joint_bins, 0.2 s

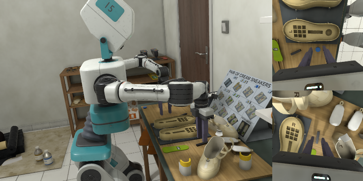R joints 93 38 -105 96 -89 77 -133, 477 -177 53, 0 0 -100, 20 -98 0, 34. L joints 89 43 -96 120 85 -84 -2, 376 151 73, 0 0 -100, -98 -19 0, 46. Torso joints 257. Base. Camera 83 -1161 635, 9 95 -29, 99 -12 -10

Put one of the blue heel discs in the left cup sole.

128 128 128 128 128 128 128 67 122 139 124 132 120 134 101 92 128 128 128 128
